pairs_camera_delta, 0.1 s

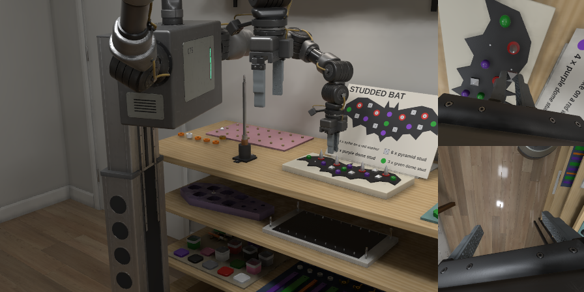R 102 -104 1113, 2 96 29, 38 -28 88, 110. L 416 12 1999, 2 96 29, 71 -22 67, 17. Base. Camera 679, -2 -96 -29

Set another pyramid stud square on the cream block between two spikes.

R: position x=+0 y=+1 z=+0 | L: position x=+0 y=+5 z=+1 grip=-17 | base forward=+0 left=+0 turn_left=+0.0
